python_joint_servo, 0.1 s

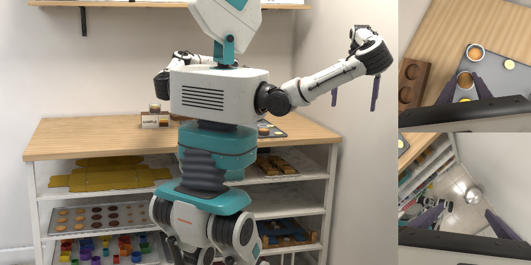R joints 2 119 19 108 124 -98 25, 340 -399 234, 0 0 -100, 0 -100 0, 128. L joints 104 28 -112 56 -74 64 11, 691 242 72, 33 -9 -94, -24 -97 1, 48. Torso joints 316. Base. Camera -1274 -777 560, 81 53 -27, 55 -84 1
right.servo_j([0.027, 2.084, 0.328, 1.880, 2.173, -1.714, 0.433])
right.gripper.move(0.128)
left.servo_j([1.810, 0.492, -1.963, 0.977, -1.299, 1.120, 0.197])
left.gripper.move(0.048)
torso.move(0.316)
base.move(0.000, 0.000, 0.000)

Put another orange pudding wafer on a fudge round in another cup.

left.servo_j([1.811, 0.494, -1.963, 0.980, -1.301, 1.119, 0.199])
left.gripper.move(0.062)
